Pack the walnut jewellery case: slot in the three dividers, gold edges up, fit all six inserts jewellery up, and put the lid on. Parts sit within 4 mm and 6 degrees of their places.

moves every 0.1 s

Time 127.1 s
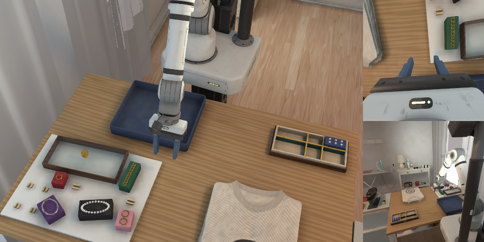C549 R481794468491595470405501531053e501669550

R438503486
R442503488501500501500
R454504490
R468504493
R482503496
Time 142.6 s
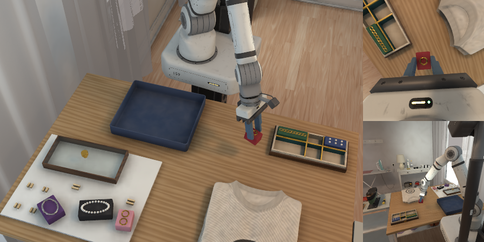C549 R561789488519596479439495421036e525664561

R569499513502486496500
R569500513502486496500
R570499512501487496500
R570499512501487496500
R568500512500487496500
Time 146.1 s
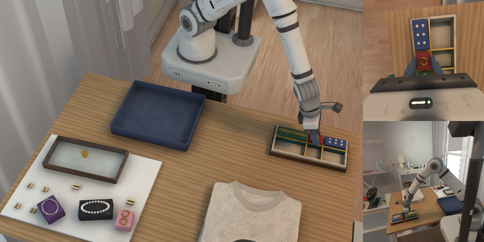C549 R615809500533594490471500404036e556681551

R500500500500500500510
R500500500500500500506
hold
R500500501
R500499501
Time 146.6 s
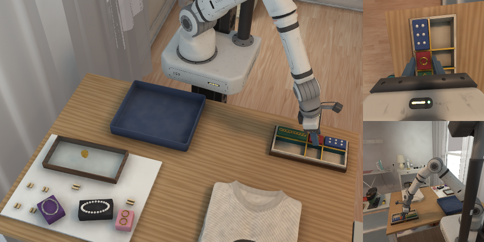C549 R615809500533594490471500404042e556681551

R495489501
R488477501500501501500
R471471497500504501500
R454472490500507501540
R441479483499510502540
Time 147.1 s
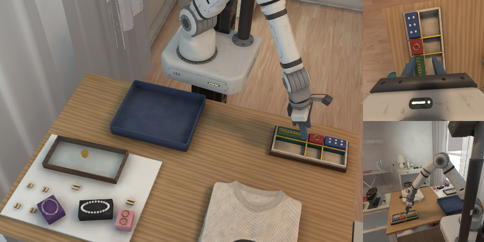C549 R601797497531594488464499407049e546673555

R435487479499512504540
R433494476498513504540
R432498475497514504540
R432499474497514505538
R433500474497514505500
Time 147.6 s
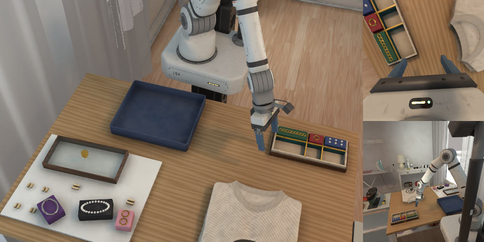C549 R566794484520595478443493418094e531668556

R432500474497514505500
R431501475497514504500
R432501475497514504500
R432501474498514504500
R432500474498514503500
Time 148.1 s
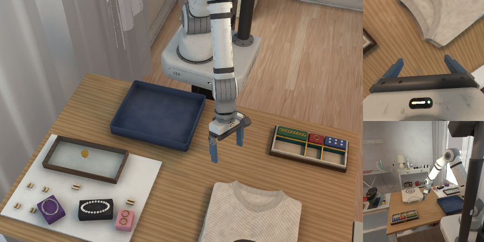C549 R531794471508595470426486435110e519668551

R432500475499513502500
R432500475499513501500
R433500475499513500500
R433500475500513498500
R433500475500513497500
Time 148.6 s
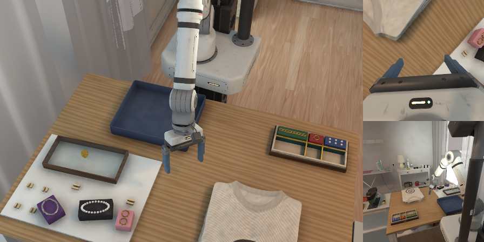C549 R496794457502595468412487454110e505673544

R434500475500513496500
R435500476500512496500
R435500476499512495500
R434500476498512495500
R434500476498512495500
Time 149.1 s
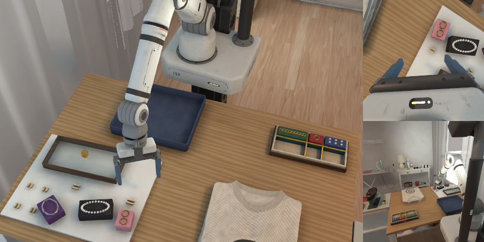C549 R462794444504594467403495474110e487683536

R435500476498512496500
R438502477498512497500
R444503479497511498500
R457504484498508498500
R470504489498506499500
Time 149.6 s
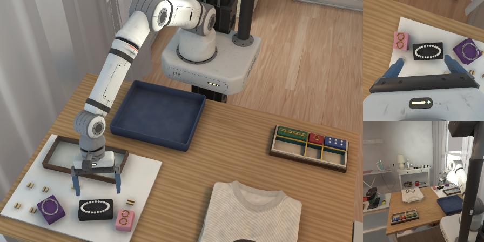C549 R434796433503593464400501492110e472698529

R485503494
hold
R500499500
hold
hold
hold
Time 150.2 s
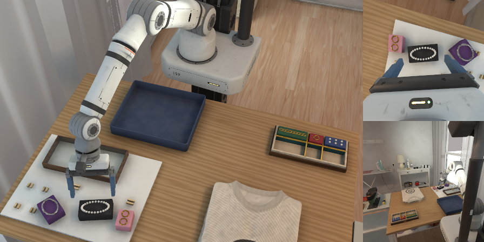C549 R431797432502593462400500494110e470700528

R501512495
R502524491
R502530489
R501524490
R500514494
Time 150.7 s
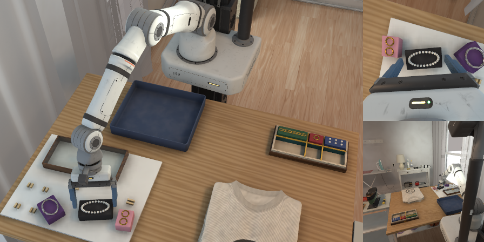C549 R432806429502593463400500494110e469708524

R500506498500500500487
R500501500
hold
hold
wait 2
R500498500500500500494
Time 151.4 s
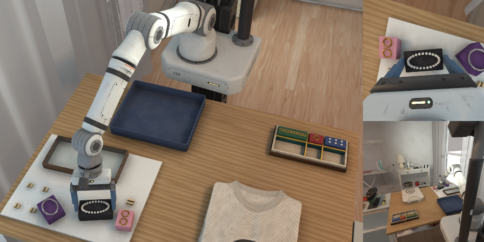C549 R432809428502593463400500494102e469710523

R500487500
R502474501
R512462506500501500500
R526459511
R543470517500503501500
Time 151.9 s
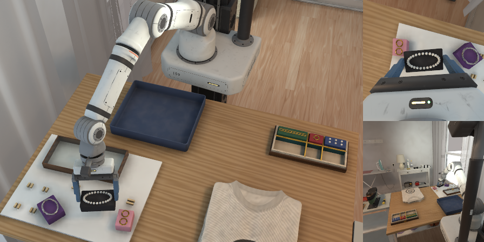C549 R435797429502593462400500495102e473699528

R555487521501504501500
R561498524501504501500
R561500524501504501500
R561500525501504501500
R561500524501504500500
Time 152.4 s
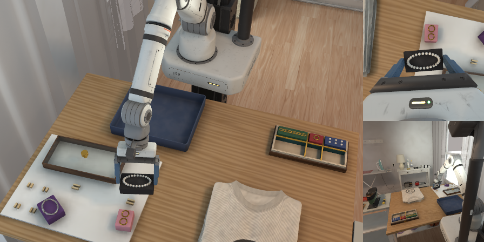C549 R467792442497593463400497503102e491681537

R562500524501503499500
R562500524501503498500
R562500525501503498500
R562500525502503497500
R562500524501503496500
